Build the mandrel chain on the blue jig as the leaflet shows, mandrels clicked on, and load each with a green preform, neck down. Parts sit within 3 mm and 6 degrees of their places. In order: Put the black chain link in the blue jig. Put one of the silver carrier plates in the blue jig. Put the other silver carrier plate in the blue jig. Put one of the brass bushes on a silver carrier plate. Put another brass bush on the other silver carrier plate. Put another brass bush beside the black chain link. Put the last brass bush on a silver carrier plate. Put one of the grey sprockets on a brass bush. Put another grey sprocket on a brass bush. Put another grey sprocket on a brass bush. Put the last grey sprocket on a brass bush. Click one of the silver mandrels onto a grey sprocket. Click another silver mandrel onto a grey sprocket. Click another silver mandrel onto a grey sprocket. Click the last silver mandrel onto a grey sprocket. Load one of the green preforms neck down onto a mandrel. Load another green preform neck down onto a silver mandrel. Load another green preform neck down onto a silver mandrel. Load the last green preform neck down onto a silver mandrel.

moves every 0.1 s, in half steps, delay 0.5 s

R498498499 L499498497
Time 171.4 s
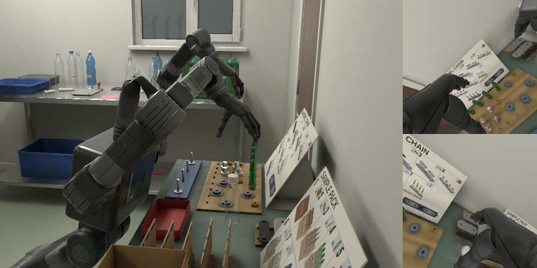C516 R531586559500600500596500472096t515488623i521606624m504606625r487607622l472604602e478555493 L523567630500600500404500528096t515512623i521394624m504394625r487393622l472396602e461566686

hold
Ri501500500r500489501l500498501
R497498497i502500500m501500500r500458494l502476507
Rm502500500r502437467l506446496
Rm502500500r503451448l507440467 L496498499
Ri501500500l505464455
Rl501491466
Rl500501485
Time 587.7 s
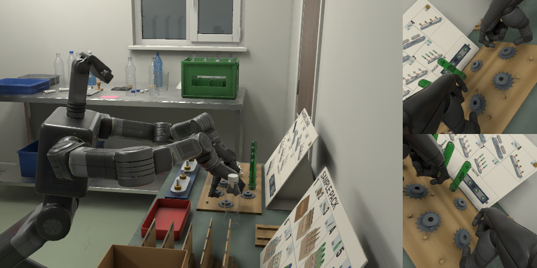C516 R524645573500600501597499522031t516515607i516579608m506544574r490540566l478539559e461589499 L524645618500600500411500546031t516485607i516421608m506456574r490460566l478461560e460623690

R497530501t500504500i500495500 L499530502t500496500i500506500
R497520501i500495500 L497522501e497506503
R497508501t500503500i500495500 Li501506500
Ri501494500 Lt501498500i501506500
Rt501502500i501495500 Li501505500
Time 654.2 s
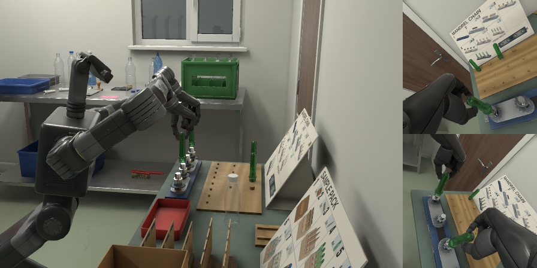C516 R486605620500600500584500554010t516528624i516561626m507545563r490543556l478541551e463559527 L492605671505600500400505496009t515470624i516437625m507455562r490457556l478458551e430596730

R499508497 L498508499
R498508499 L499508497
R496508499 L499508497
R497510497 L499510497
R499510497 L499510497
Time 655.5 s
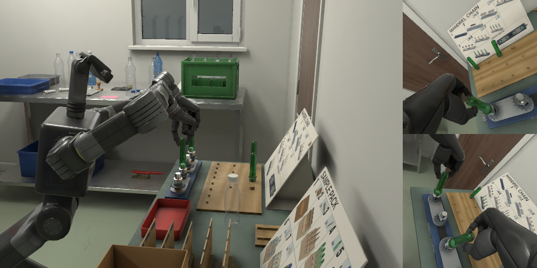C516 R486610620500600500584500554010t515528624i516561626m507545563r490543556l478541551e465561526 L492610671506600500400506496009t515470624i516437625m507455562r490457556l478458551e429598731

Rt500501500i500499500 L497500497t499500500i500501500
Rt500499500i500501500 Lt500501500i500499500
R499500497t500499500i500502500 Lt500502500i500499500
Rt500498500i500502500 Lt500502500i500498500
R497494497t500498500i499503500 L499494497t500503500i500498500
R497470497t500492500i500510500m500499504r500498504l500499502 L499474497t500508500i500492500m500501504r500502504l501502502e503482497
R499442497i500511500r500499503l500498505e484478497 L501450498t500508500i500491500m500502507r500501503l501503503
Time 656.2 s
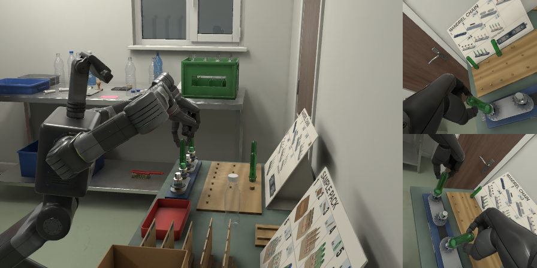C516 R486611620500600500584500554012t515526624i516562626m507545563r490543556l478541551e465561527 L492611671506600500400506496011t515471624i516436626m507455562r490457556l478458551e429599731

R514424496t500496500m500499508r500498507l500499504 L509428497m500501509r500502507l500502505
R533424495501500498500i500503499r500500504 L527420494
R567458493m500500506r500500503l501500502 L561442492501500503500m499500504r500500504l501500503
R594494495503500499500r500500502 L593476491m499500503r500500502l501500502
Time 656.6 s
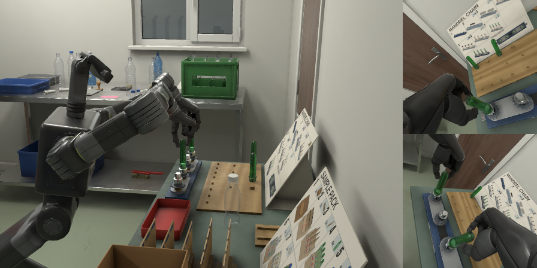C516 R486611620500600500584500554016t515524624i515565626m507545563r490543556l478541551e465561527 L492611671505600500400505496014t515474624i516434626m507455562r490457556l478458551e429599731

R608522502503500497500r500500502l500500502 L607510491501500503500i499500500r500500502
R606530510r500500502l500500502e527528527 L607528491499500502500l500500502
R602530517501502496500 L604534490
R600528522r500499501 L603536492500498500500
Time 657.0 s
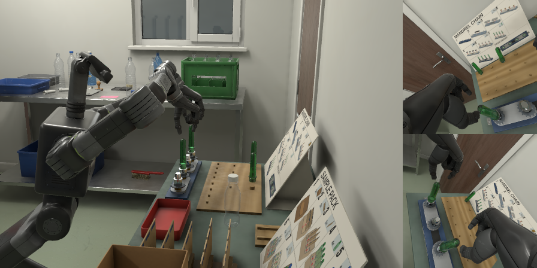C516 R493596620501600501584499554026t515518624i515575625m507543572r490541563l478540556e463558527 L498596670505600500400505496025t515481624i516425626m506457572r490459564l478461557e435591726

R602530523501500496500 L605536493e544504445
R604532522501500496500r500499501l501499501 L607540491502500501500
R607532514501500496500 L607538491
R604534509501500496500 L604540490500500500500
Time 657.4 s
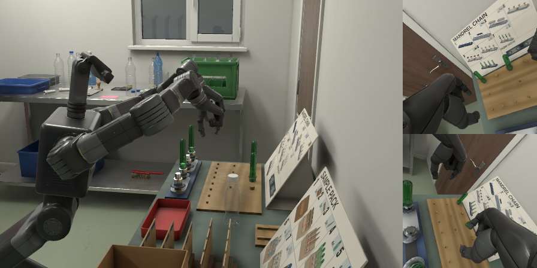C516 R516602621502600502584498554026t515519624i515575625m507543574r490541565l478540559e469564532 L520600669502600500400502496025t515481624i515425626m506457574r490459565l479461559e445591716

R589534502504500495500 L590538492
R569532500 L571536493
R540520500 L541522496
L513508498
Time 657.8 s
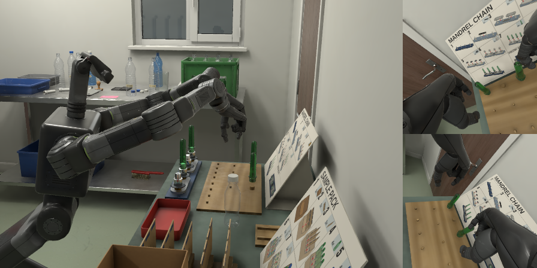C516 R534608626503600502584497554026t515519624i515575625m507543574r490540566l479539559e474570541 L539607667500600500400500496025t515481624i515425626m506457574r490459566l479461559e452592707

hold
L496498501500500500500
hold
hold
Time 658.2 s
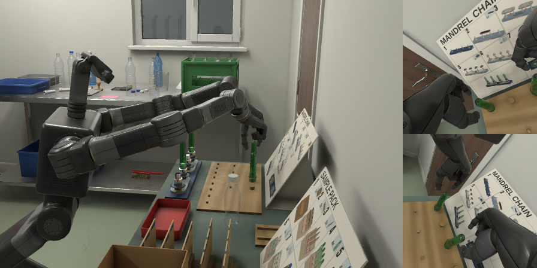C516 R553616626504600503584495554026t515519624i515575625m507543574r490540566l479539560e478580553 L557616666500600500400500496025t515481624i515425626m506457574r490459566l479461559e462592688

hold
R497522501t500505500i500496500 L497520497t500495500i500506500
R497544503 L497544497
R497554501t500505500 L498554499t500495500i500507500
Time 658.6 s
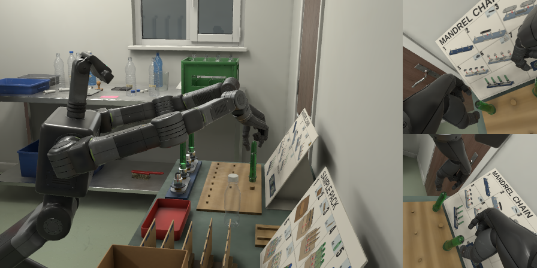C516 R553615627505600503584494554026t515519624i515575625m507543574r490540566l479539560e478580553 L558616666500600500400500496025t515481624i515425626m506457574r490459566l479461559e462592687

R498542499t500504500i500497500 L498542499t500496500i500507500
R496526499t500504500i500497500 L496524499t500496500i500507500
Rt500504500i500497500 Lt500496500i500507500
Rt500504500i500497500 Lt500496500i501507500
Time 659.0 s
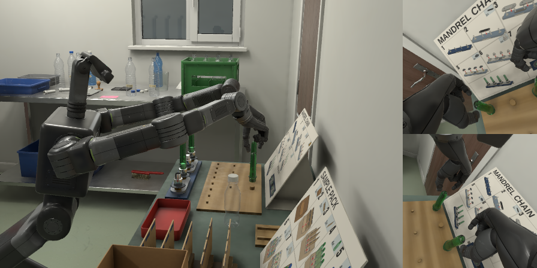C516 R553618627505600503584494554022t515521624i515573625m507543574r490540566l479539560e478581553 L558619666500600500400500496021t515478624i515428626m506457574r490459566l479461559e462593688

Rt500504500i500497500 Lt500499500i500503499
Rt500504500i500497500 Lt500494498i501507497m500500499
Rt500504500i500497500 Lt501489497i502511496m500500497r500500497l500500498
Rt500499500i500499500 Lt501486496i502513496l501500497
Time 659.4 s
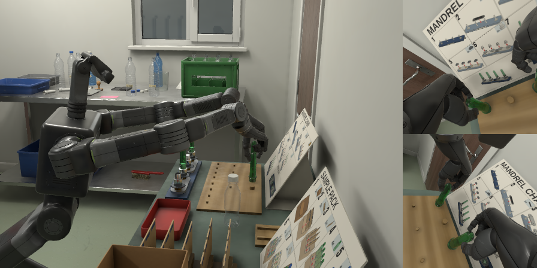C516 R553626627505600503584494554014t515527624i516569625m507543574r490540566l479539560e479585551 L558627666500600500400500496011t515473625i515436626m506457574r490459566l479461559e461599691

Rt500504499i500497499r500500499 Li502512496m500500497r500500497
Rt501509497i501492498m500500497r500500497l500500498 Lm500500497r500500497l501499497
R496494499t501514496i501489497l501500497 L496494499m500500497
R496478499t501512496m500500497r500500497 L496478499m500500497r499500497l500500498
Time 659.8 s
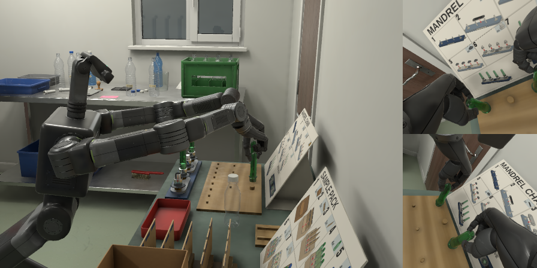C516 R553626627505600503584494554010t515530625i516566625m507543574r490540566l479539560e479585551 L558627666500600500400500496010t515473624i516439625m506457574r490459565l479461559e461599691

R493460496i502488497m500500497r500500497l501501497 L492460498m500500497r499500497l500500498
R465456485500498500500m500500497r500500497 L467456492e490480520
R434464469500496500500m500500497r500500497l500500498 L435464486m500500497r500499498l500499498e478492552
R416468460500494500500i501489497m500500497r500501497l500500498 L415468482e472498563
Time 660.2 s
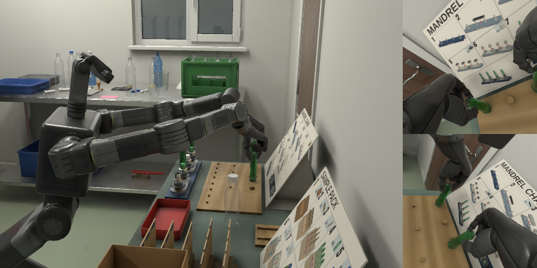C516 R553626627505600503584494554008t515532624i516565625m507543572r490540564l479539558e479585551 L558627666500600500400500496009t515472624i516439625m506456570r491459561l479461555e461599690

R409468457500494500500 L409468476m500500497r500499498l500499499
R405466456499494502500m500500497r500501497l500501498e471466424 L408466474
R405466456499494502500 L408466472m500499498r500499499l500499499
R404466458499492502500 L409464470
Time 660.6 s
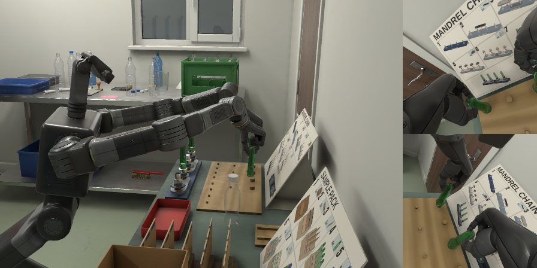C516 R546619624505600503583494555007t515532624i516565625m507544568r490540561l479540555e478580545 L552619665500600500400500496009t515472624i516439625m506456566r490459558l479460553e459596696

R404466458499492502500m500501499r500501499l500501499 L409466468
R407464457499492502500 L410464466
R405466456500494500500 L410466466499498502500
R404466458500494500500m500501499r499502499l500501499e459486443 L410470466e488478511
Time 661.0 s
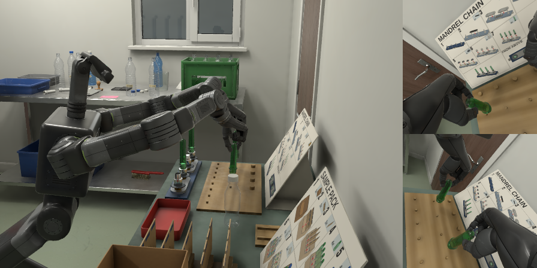C516 R528613616505600503581494558007t515532624i516565625m507544564r490541557l478540552e472573528 L534613660501600500400501496009t515472624i516439625m506456563r490458556l478459551e453595706

R404468458499492502500e456484447 L408474467
R404470458499492502500 L404478471e483470514
R406480458499494502500 L406486471e476458516
R421502465499494502500 L421502478e474458515
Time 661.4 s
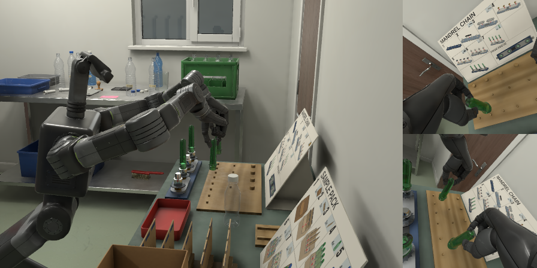C516 R509606607505600504578494562008t515532624i516565625m507545563r490542556l478541551e464570515 L515606653501600500400501495010t515472624i516439625m506455562r490458556l478458551e450593710

R443520474 L440514484e482476511
R471522487 L467516492
R490510497
R497500501
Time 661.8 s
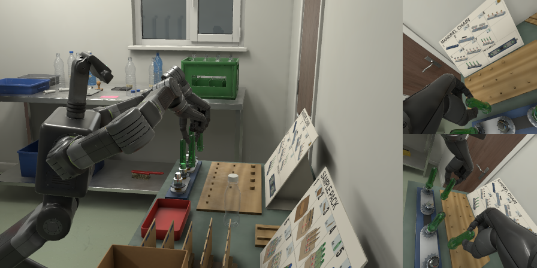C516 R490601598505600504575494566008t515532624i516565625m507545562r490543556l478542550e455568503 L497603647501600500400501495010t515472624i516439625m506455562r490458556l478458551e446586714

Lt502487496r500499500
L496496499
hold
hold
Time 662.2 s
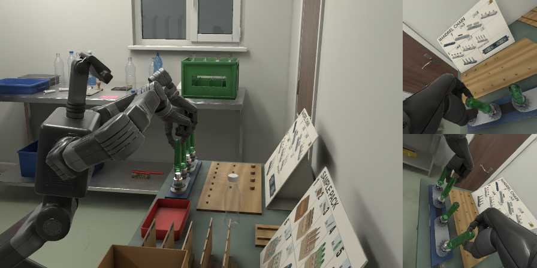C516 R482604595505600504574494567008t515532624i516565625m507545562r489543556l478542550e452570499 L489605645500600500400500495010t515472624i516439625m506455562r490458556l478458551e444584715

R497498501
hold
R497498501
hold
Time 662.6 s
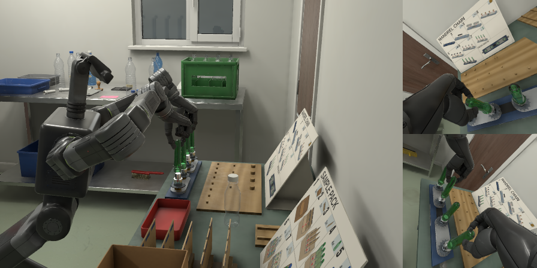C516 R482605595504600504574494567008t515532624i516565625m507545562r489543556l478542550e452570499 L489605645500600500400500495010t516471624i516439625m506455562r490457556l478458551e444584715

hold
L497498501
R500500500 L499498504
R502504501 L498502506
R500508500 L499506504
R498510499 L497508501
R498510499 L497508501
R498508499 L497510501
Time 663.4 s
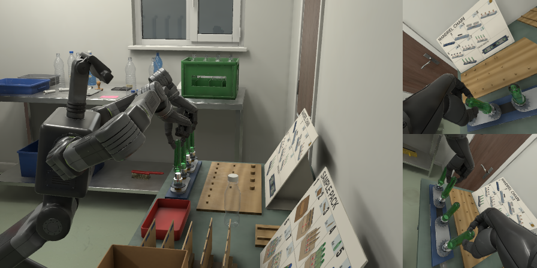C516 R482605595504600504574494567008t515532624i516565625m507545562r489543556l478542550e452570499 L489605645500600500400500495010t516471624i516439625m506455562r490457556l478458551e444584715

R497508501 L497510501
R497498501 L497498501500500500500
hold
hold
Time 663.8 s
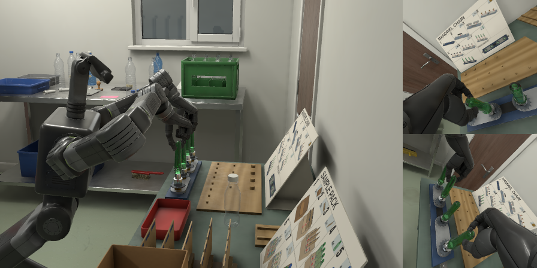C516 R482607595504600504574494567008t515532624i516565625m507545562r489543556l478542550e453571499 L489607645500600500400500495010t516471624i516439625m506455562r490457556l478458551e443585716

L498498499t500487497
hold
hold
hold
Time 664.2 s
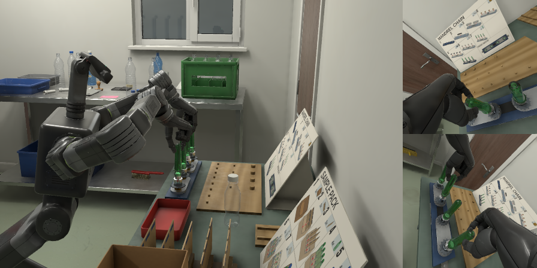C516 R482608595504600504574494567008t515532624i516565625m507545562r489543556l478542550e453572499 L489607645500600500400500495010t516472624i516439625m506455562r490457556l478458551e443585716

R498500499 L497496501
R498506499 L497494501
R498510499 L498492499
R498510499 L498492499
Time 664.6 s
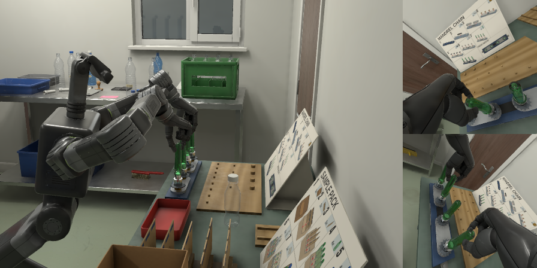C516 R482608595504600504574494567008t515532624i516565625m507545562r489543556l478542550e453571499 L489607645500600500400500495010t516472624i516439625m506455562r490457556l478458551e443585716

R498508499 L498492499
R498508499 L499494502
R497506501 L499500502
L499506502
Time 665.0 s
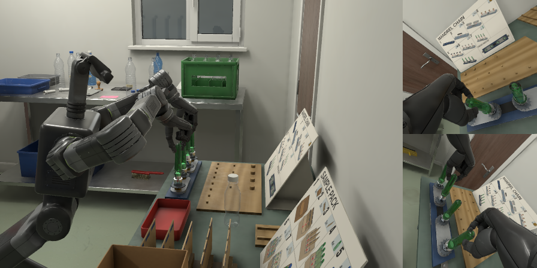C516 R482609595504600504574494567008t515532624i516565625m507545562r489543556l478542550e453572498 L489606645500600500400500495010t516472624i516439625m506455562r490457556l478458551e443585716

L498508499
R498498499 L498508499
L497508501
Rt501511497i502488496 L497510501
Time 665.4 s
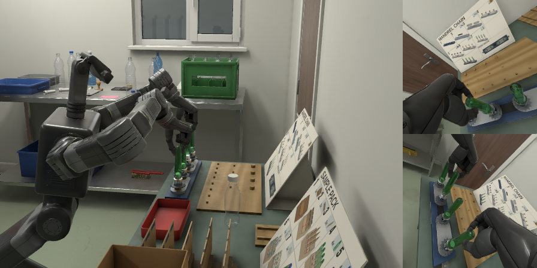C516 R483611595504600504574494567008t515532624i516565625m507545562r489543556l478542550e453573498 L489606646500600500400500495010t516472624i516439625m506455562r490457556l478458551e443584716

L497510501
L498510499
L498508499
L498508499
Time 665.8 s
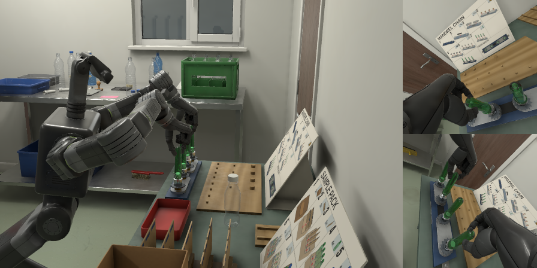C516 R483611595504600504574494567008t515532624i516565625m507545562r489543556l478542550e453573498 L489608645500600500400500495010t516472624i516439625m506455562r490457556l478458551e443585716

L497506501
hold
L498498499
hold
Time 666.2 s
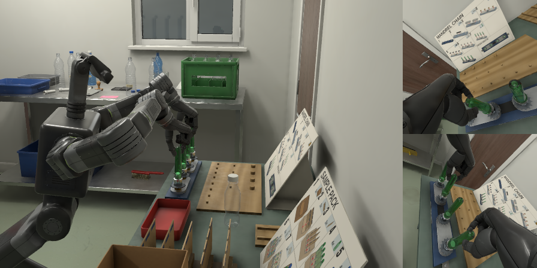C516 R483611595504600504574494567008t515532624i516564625m507545562r489543556l478542550e453573498 L489610646500600500400500495010t516472624i516439625m506455562r490457556l478458551e443587717

hold
Rt501508498i501493498 Lt501491498i501508498
R497500501t500502500i500498500 L497500501t500498500i500502500
Rt500499500i500501500 Lt500501500i500499500
Rt500499500i500501500 Lt500502500
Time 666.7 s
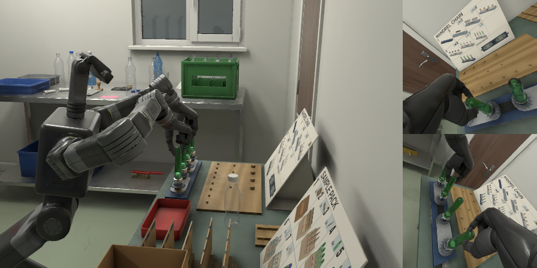C516 R483611595504600504574494567008t515532624i516564625m507545562r489543556l478542550e453573498 L489611646500600500400500495010t516472624i516439625m506455562r490457556l478458551e443588717

R498500499t500498500i500502500 L498498499t500502500i500498500
R498496499t500498500i500502500 L498494499t500502500i500498500
R498476499t500491500i500507500m500499503r500499502l500499501 L498474499t500506500i500492500m500500502r500501502l500501501
R496452499t500491500m500499506r501496504l501497503 L497452503t500507500i500490500m500501507r500502504l501503503
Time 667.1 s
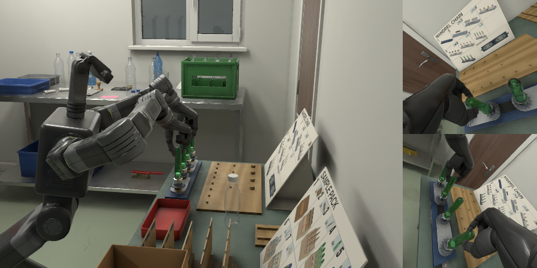C516 R482611595504600504574494567010t515530624i516565625m507545562r489543556l478542550e453573498 L489612646500600500400500495012t516473624i516438626m506455562r490457556l478458551e443588717

R492428491i499505500r500499505l501499504 L494434519t499504500i499492500m500500507r500501503l501502505
R486416477t500497500m499500506r500499503l501499506e475476492 L493426537m500500506r500501506e475466513
R476414455m499500505r500501504e461484476 L490420551m500501505l500500502e457452522
R467420437m500499505l500499504e455498463 L489416555r500501505l500499503e457452522
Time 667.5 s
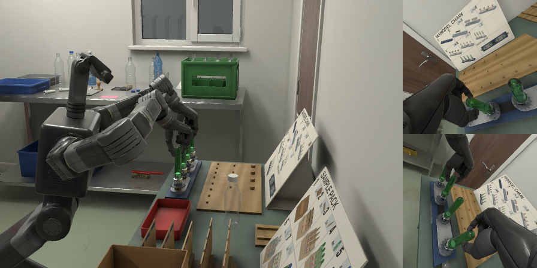C516 R483610595504600504574495567016t515526624i516569625m507545563r490543556l478542551e453573498 L489610646500600500400500495017t516476624i516434626m506455563r490457557l478459551e443587717

R464430432r500501503l500500502e457506462 L491422550m500500502r500500502e466466515
R470446441r500500502e465508470 L492438539m500499501r500500502l500500502e474472509
R483468466l501500501 L497464524e482480505
R493486487r500499501 L499484510m500500501l500501501
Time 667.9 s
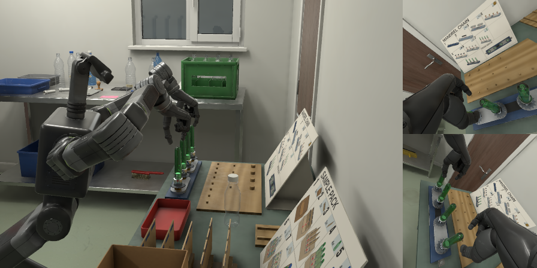C516 R481597592504600504574494567024t515520624i515574625m506544570r490541561l478540556e451569498 L489598650500600500400500495025t515480624i515426626m506456571r490459562l479461556e441582717

Rr500499501
hold
hold
hold
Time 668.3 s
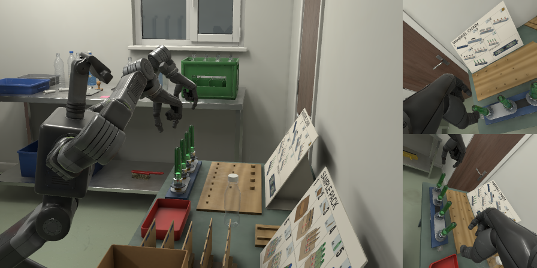C516 R475583579505600504574494567024t515519624i515574625m507543574r490541565l478539559e441570490 L487583660500600500400500495024t515480624i515426626m506456573r490460566l478461559e433574721

hold
L496498501
hold
hold
hold
